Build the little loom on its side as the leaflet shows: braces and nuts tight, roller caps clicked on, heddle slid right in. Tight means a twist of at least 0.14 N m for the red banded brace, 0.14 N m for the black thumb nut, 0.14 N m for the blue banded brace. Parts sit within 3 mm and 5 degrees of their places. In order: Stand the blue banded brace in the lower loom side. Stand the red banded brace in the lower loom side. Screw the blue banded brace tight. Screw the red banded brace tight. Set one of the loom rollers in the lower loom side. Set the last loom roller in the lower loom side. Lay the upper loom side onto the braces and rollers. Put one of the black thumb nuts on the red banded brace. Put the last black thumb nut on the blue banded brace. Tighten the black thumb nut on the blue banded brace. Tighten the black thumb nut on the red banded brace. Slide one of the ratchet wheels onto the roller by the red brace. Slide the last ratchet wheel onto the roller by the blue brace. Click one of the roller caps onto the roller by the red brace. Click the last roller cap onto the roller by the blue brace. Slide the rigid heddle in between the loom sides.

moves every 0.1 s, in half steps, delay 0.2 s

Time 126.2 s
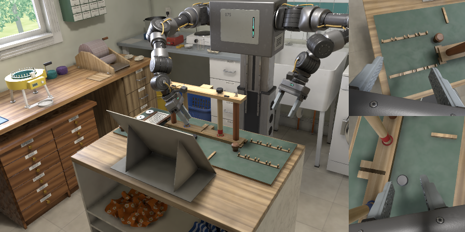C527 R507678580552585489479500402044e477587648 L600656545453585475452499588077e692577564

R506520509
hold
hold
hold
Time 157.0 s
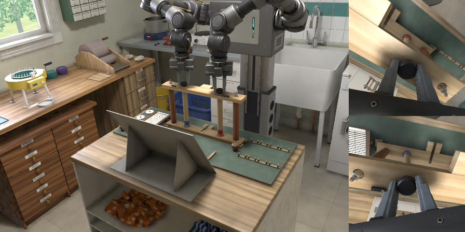C527 R504643609500600500598500478029e474553658 L542643581500600500597500475028e594538576

hold
hold
hold
hold
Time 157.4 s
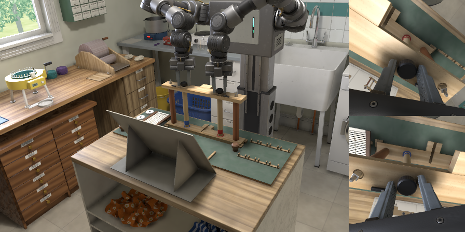C527 R504643609500600500598500478044e474553658 L542643581501600500597499475042e594538576

hold
R499500502500492500500 L499500502500492500500
R499500502500454500500 L499500502500454500500
R500500500500412500500e510480500 L500500500499412502500
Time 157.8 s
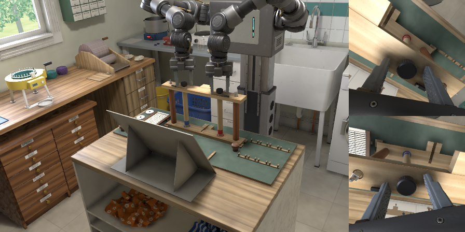C527 R504643609500600500598500479056e474553658 L542643581500600500597500475056e594538576

R500500500500386500500 L500500500499386502500
R501500498500380500500 L503500500500380500500
R501500498500378500500e514478501 L500500500500378500500
R500500500500376500500 L500500500500378500500
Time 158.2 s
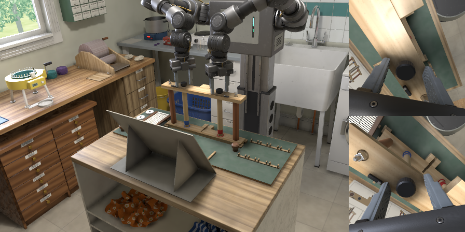C527 R504643609500600500593500536056e475550658 L542643581500600500595500533056e595540573

R499498502500378500500 L500500500500378500500
R500498503500378500500e516476499 L500500500500378500500e505518486
R502500501500378500500 L499500502500378500500
R500500500500378500500 L500500500500380500500
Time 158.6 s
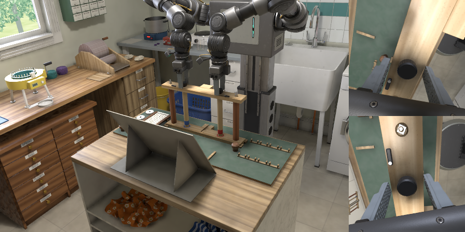C527 R504643609500600500537500593056e478546658 L542643581500600500540500592056e597545570

R500500500500380500500e518478498 L502500501500380500500
R501498498500380500500 L500500500500380500500
R500500500500378500500e506492499 L504502501500378500500e501518491
R503498500500378500500 L506502499500378500500
